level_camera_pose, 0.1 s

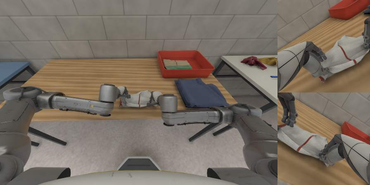R 91 542 375, -14 98 10, -2 -10 99, 0, tips 17 43 134, 26 53 135, 6 54 135, -11 51 131. L -90 518 390, 14 99 2, -3 2 -100, 32, tips 15 -27 134, 25 -74 136, 6 -75 135, -11 -75 132. Base. Head 0 49. Camera 567, 0 75 66, 100 0 0
R523636344486598510498490599000t500500500i500500500m500500500r500500500 L477630348514599502497502400032t500500500i500500500m500500500r500500500 B500500500 E500500

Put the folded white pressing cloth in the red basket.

R523636344486599510498490599000t504533483i494480490m499490495 L477630352514599502497502400032t500501500
